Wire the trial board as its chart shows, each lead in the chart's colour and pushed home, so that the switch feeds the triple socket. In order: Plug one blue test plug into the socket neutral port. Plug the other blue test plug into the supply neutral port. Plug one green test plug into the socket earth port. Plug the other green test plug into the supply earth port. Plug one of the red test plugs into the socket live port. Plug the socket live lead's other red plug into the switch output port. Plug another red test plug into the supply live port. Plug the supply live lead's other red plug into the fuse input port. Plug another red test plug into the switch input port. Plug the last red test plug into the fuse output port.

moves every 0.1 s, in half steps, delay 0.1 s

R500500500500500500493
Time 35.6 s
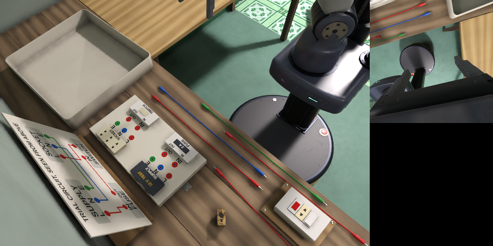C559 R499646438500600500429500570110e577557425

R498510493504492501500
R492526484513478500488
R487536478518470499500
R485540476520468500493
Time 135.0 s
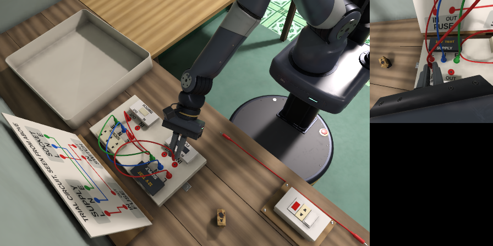C559 R480696335468571437410500545009e540582393

R500502500
R499518502
R499534502
R499532502
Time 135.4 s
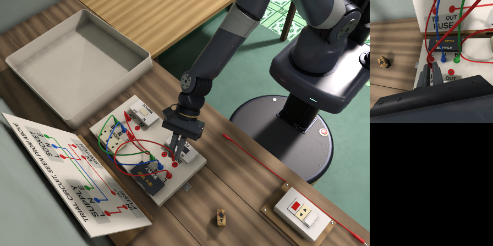C559 R480698335468571437410500545009e539584392

R502520501
R502514501
R502512501
R502508501
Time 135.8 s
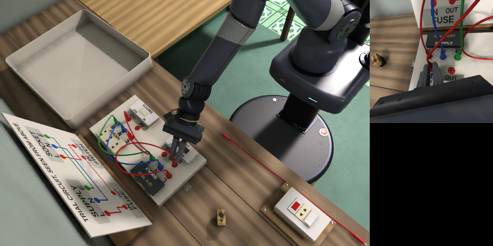C559 R480703335468571437410500545009e536588391

R499504502500500500500
hold
hold
R500510500
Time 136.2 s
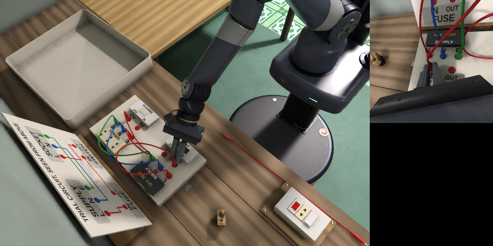C559 R480704335469571436410500544009e535588391

R500518500
R500524500
R500526500
R500524500
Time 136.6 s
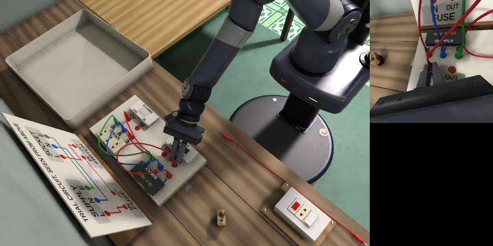C559 R480706335468570436410500544009e534590390

hold
hold
R500506503
R500498503
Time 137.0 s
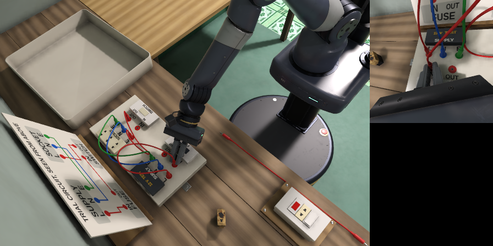C559 R480707335468569435410500544009e534590390

R500496503
hold
hold
hold
R500498503500500500514
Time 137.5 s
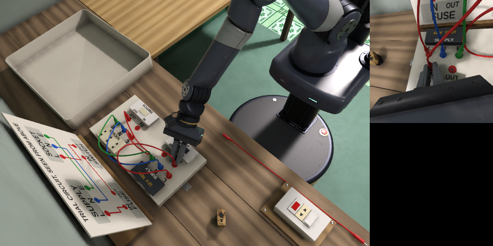C559 R480707335469571437410500544009e534590390

hold
hold
hold
hold
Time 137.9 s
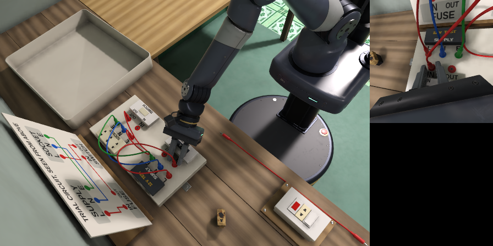C559 R480707336469571437410500544023e534590390

hold
R516470529502498501500
R529444557506496502500
R534446568515492504500
R531466561525486504500
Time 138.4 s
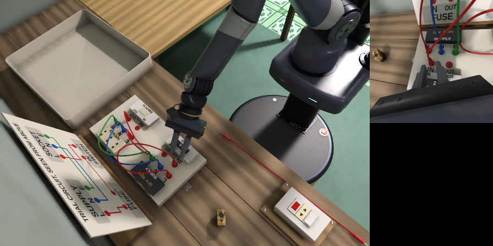C559 R483701341469572437410499543023e538584394

R529478554530482503500
R528484549532482504500
R529488542534482505500
R531494531534482505500
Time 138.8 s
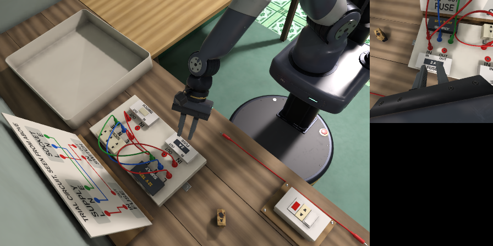C559 R489695353473582449406488531023e546574400

R533500520532482504500
R533504510531482506500
R535508504531482506500
R534508501531482506500
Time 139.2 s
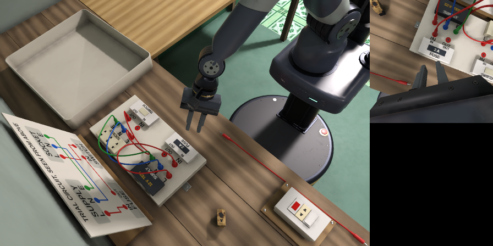C559 R496694357476591467403479514023e553570398

R534510498532482504500
R533508500531482506500
R533508500531482506500
R533508500531482506500
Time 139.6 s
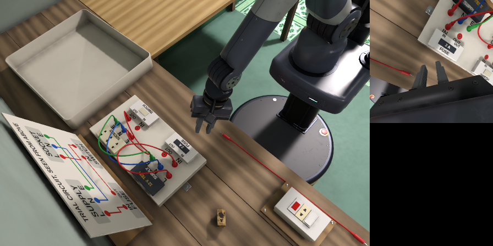C559 R503696357476596485403475495023e557570393

R531508498532482507500
R531506498531482506500
R531506498531482506500
R533506500531482506500
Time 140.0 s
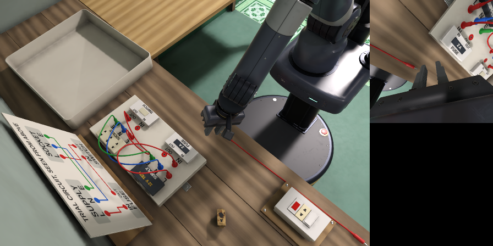C559 R510698356472596503407474476023e561571386

R534506498531482506500
R532504497531482506500
R531504498531482506500
R531504498531482506500
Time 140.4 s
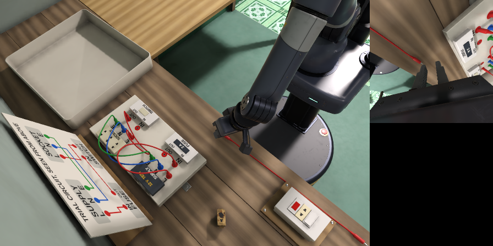C559 R517699355467592521412478457023e565573378

R530504497529482504500
R531504496529484504500
R531504496531484506500
R532504497532482504500
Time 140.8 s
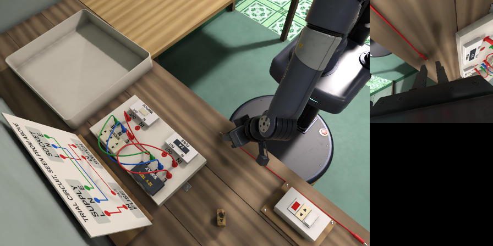C559 R524700355459584536420486442023e569577369

R530504497532482504500
R528502496528484506500
R518500499518490503500
hold
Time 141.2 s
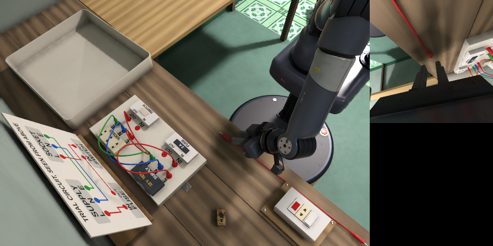C559 R530701353451572549428498430023e574583360

hold
hold
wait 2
R498500503
hold
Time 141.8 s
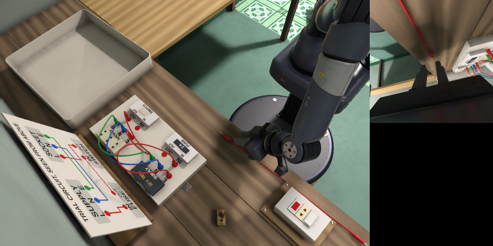C559 R531701353450571550430500429023e575583359

hold
R500500503
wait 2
R485516516500496500500
R470534530500494500500
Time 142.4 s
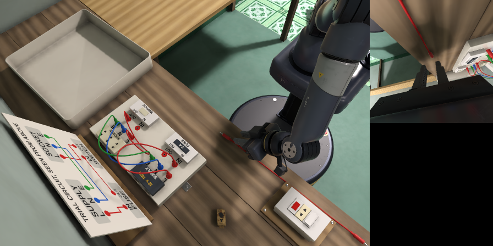C559 R531702354450571550430500429023e574584359

R462544537500494500500
R467540533498494499500
R478534523
R486526515499498502500
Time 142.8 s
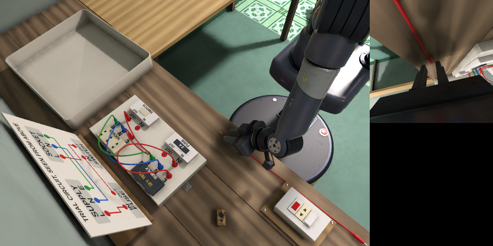C559 R523711361448571547433500426023e568588358

R495520506
R499516504
R499510502
hold
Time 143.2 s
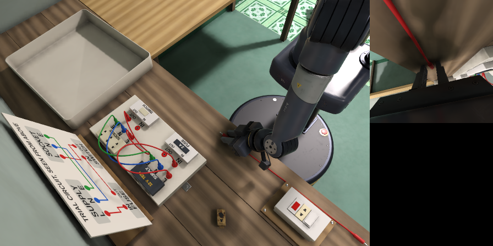C559 R522715362447570547433500426023e565592356

R499506502498500499477
hold
hold
hold
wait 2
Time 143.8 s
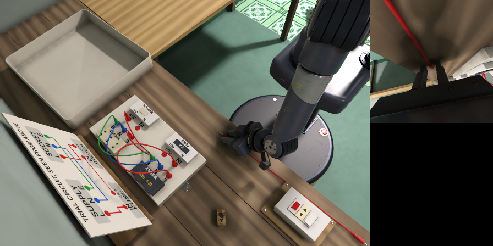C559 R523715362447570548433500426021e565592356

hold
hold
hold
hold
R494476505494500498500
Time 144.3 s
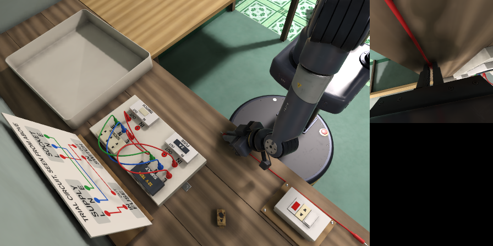C559 R523715362448570548433500426010e565592356

R490450510488504493500
R490444523480510490500
R488454529474514485500
R487460530469516484500
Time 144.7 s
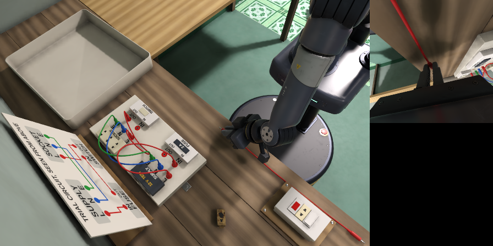C559 R521707364452577543430497428010e565582365

R486462532469518484500
R486464535472518484500
R484468538472518484500
R479476544474522485500
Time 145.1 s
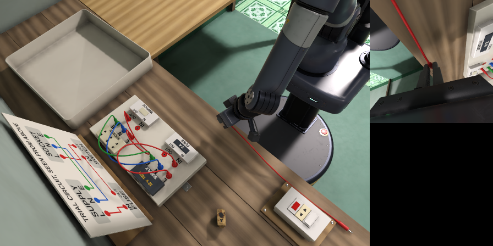C559 R518699371467590530421491439010e564571383

R473482552475526486500
R470490560478528489500
R468498566480530490500
R467500567482530491500
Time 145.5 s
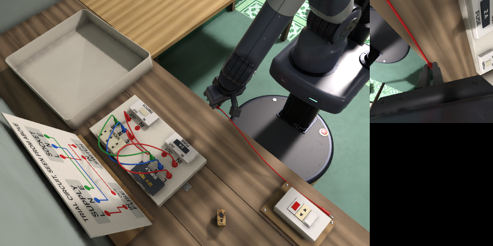C559 R513695382480597516410489457010e562566397

R465500566480530490500
R464500561480530490500
R460498553480530493500
R453496535478530496500
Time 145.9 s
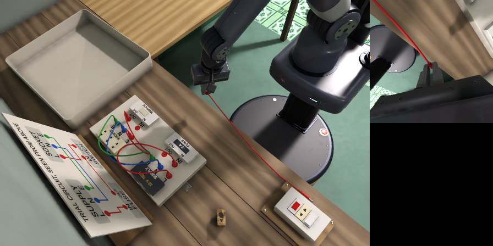C559 R505695396490599505402491480010e556566408

R448496516476528499500
R444494495475526504500
R440490483472524507500
R436490475471524508500
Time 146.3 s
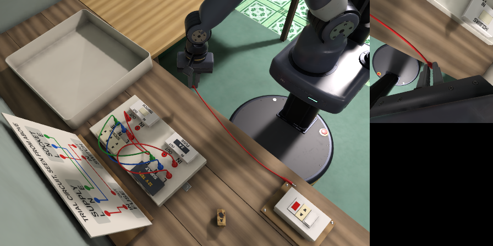C559 R494694400491599489400491503010e551568414

R435490473471524508500
R436488472472524507500
R436488472471524508500
R438488473471524508500
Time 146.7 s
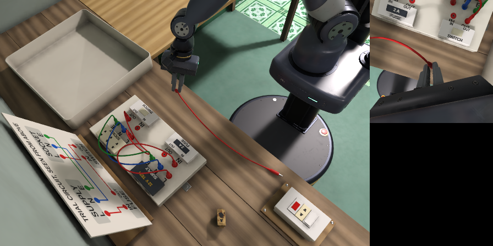C559 R480692394482594471403488523010e545572416

R436488475471526508500
R435488473471524508500
R433492467470524507500
R435500453471522506500
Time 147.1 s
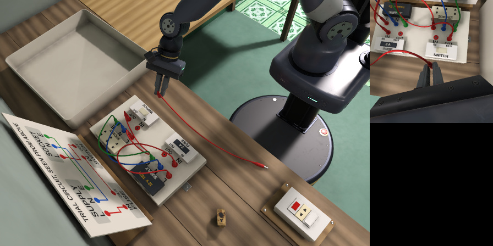C559 R466690388470585457410490543010e540576418

R436510439474518505500
R440520427476514505500
R449524429480512503500
R468524453486506502500
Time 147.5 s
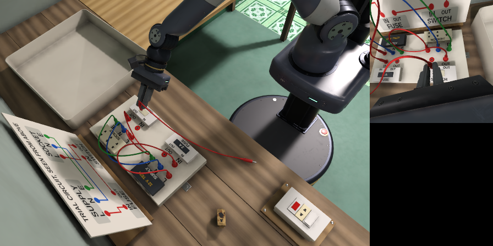C559 R451692376461574446417497556010e531585414

R489518482
R501510498499500502500
R503502500
hold
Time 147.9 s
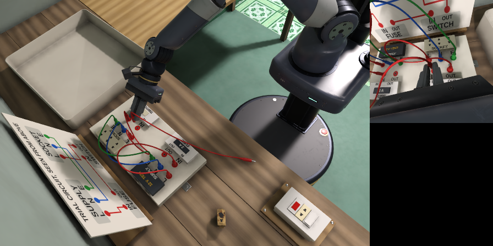C559 R447696370458571443419500559010e527591412

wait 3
R503498500
R504496498
hold
hold
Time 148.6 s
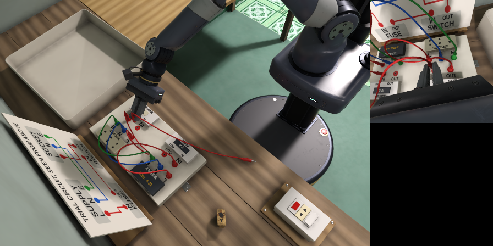C559 R447696370458571443419500559010e527590411

hold
R502520501
R502540501
R502536501
R502520501
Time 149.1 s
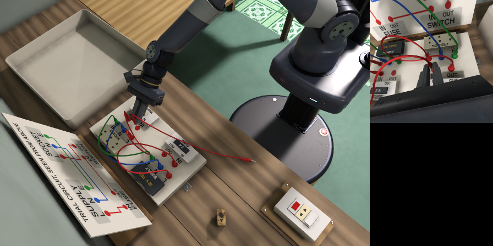C559 R447701370458571443419500559010e525593411

R502514501
R500512500
R500506500
hold
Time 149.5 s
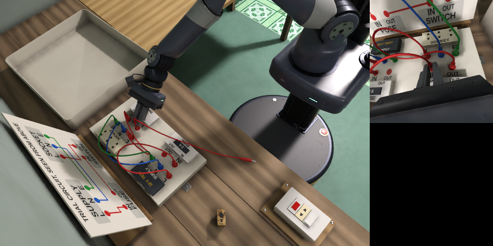C559 R447704370458571443419500559010e524596411

hold
R502512501
R502520501
R502526501
R502526501
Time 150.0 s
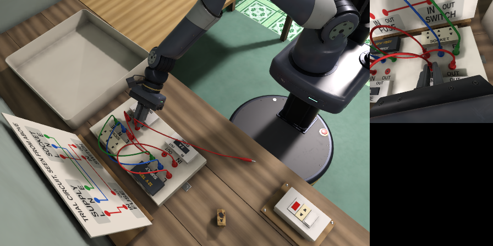C559 R447706370458570442419500559010e523597411

R502524501
R502518501
hold
hold
R502506501
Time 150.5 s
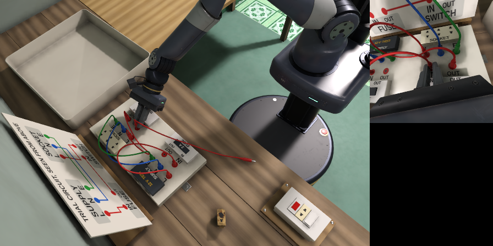C559 R447707370457569442419500559010e522598411

R502498501
R502496501
hold
hold
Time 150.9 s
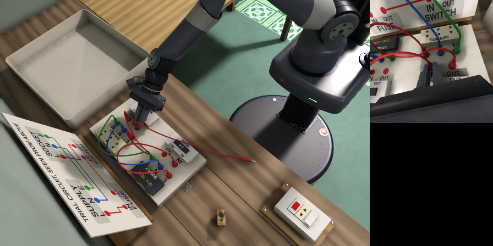C559 R447707369458570443419500559010e523597411

hold
R502500501500500500514
hold
hold
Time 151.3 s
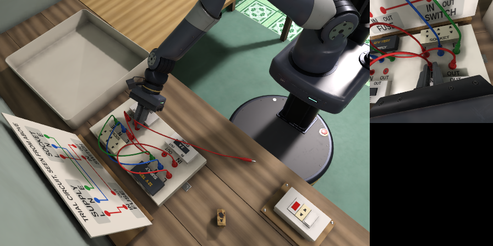C559 R447707370458571443419500559014e523597411

hold
R502498501
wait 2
R523468530500502497500
R544440558502504494500
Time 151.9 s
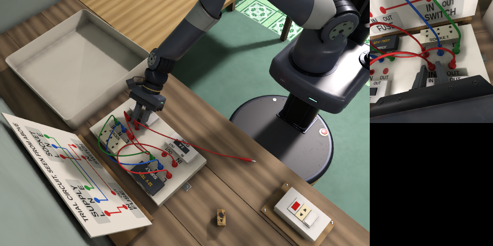C559 R448707370459571443419500559024e522598411

R556436572505510486500
R560452570509514474500
R559468555511518468500
R555482527511518468500
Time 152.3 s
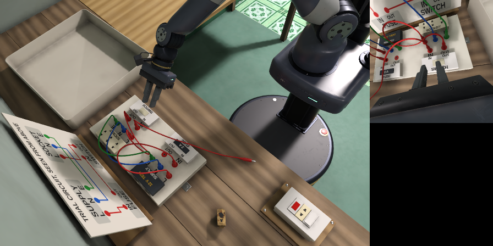C559 R459695385464578449425507566024e533583417

R555496497513518467500
R554506475513518467500
R554510465513520467500
R552508464513520467500
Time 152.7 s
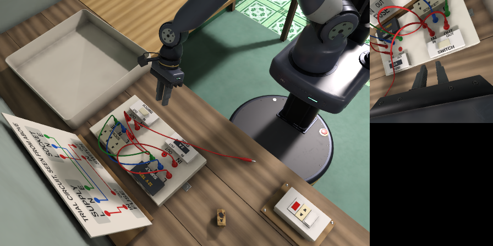C559 R471694383477589461438518576024e539578414

R553508463513518467500
R553510463511518468500
R555510461511520468500
R555508461511520468500
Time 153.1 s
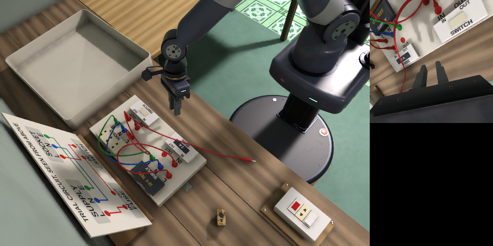C559 R482696375495596471454524586024e540577407

R553506463511520468500
R553508463510518467500
R553506463510518467500
R555506461511520468500
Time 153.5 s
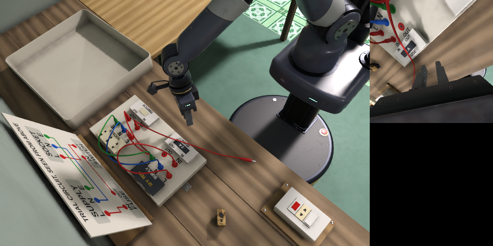C559 R493698366514597478473525593024e540579400

R553506460511518468500
R553506460510518467500
R552504461511518468500
R553504463511518468500
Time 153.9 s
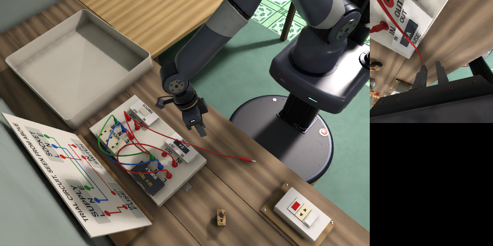C559 R504699357534592483493520598024e538584394

R555504461510518470500
R553502460508520469500
R553502460510520467500
R550502460511518468500
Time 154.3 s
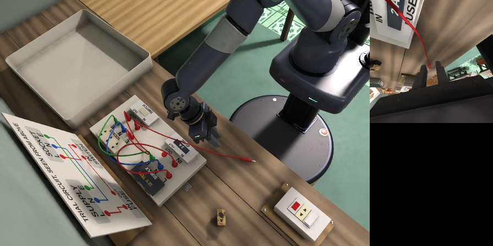C559 R516700349552584484511512599024e537589387

R551502459511518468500
R549502462510518470500
R530500477504512481500
R510500493
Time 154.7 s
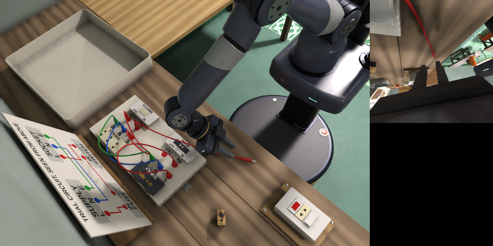C559 R526701340568572483525500597024e535595381

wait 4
R500498503
hold
hold
R500500503
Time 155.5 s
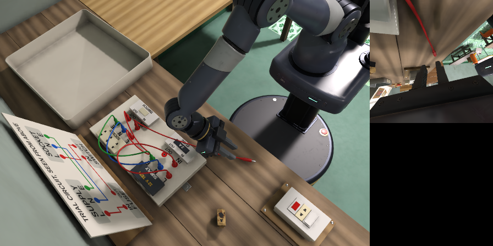C559 R526701340568571482526500597024e534596381

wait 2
R523516502500498500500
R543534503
R552542501500498500500
R546540502500498500500
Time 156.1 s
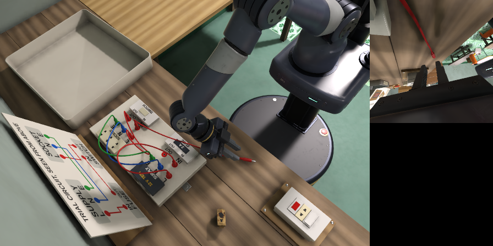C559 R531705340569571483525500597024e535597379

R533532503
R519526502
R508520503
R503516502
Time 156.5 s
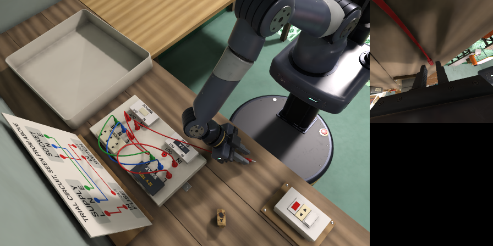C559 R538712340569570483524500597024e535599376

R502510501
hold
hold
R502502501500498500477
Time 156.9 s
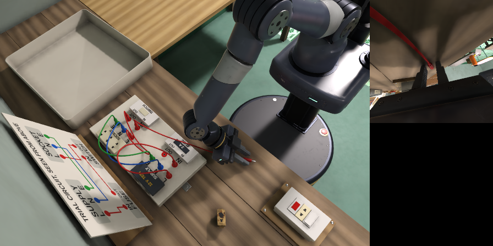C559 R538715340569570483524500597024e534601376

hold
hold
R502502501
hold
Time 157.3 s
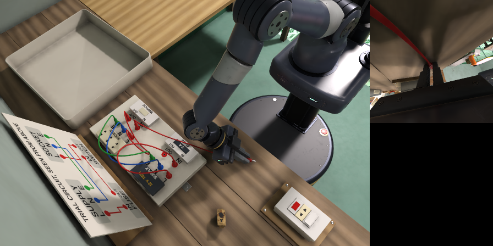C559 R538715340569570484523500597010e534601376

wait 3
R495474504498498506500
R488448506496494512500
R478442513491488518500
R468454516488482523500
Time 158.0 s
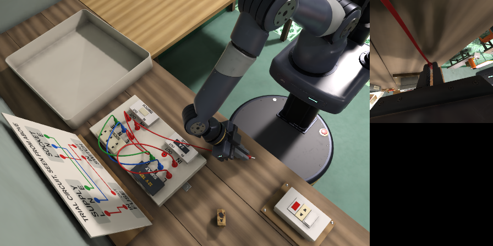C559 R536708341565574484520503598009e537596377

R464462518487480528500
R464464518487480530500
R461464518487480530500
R461466518487480528500
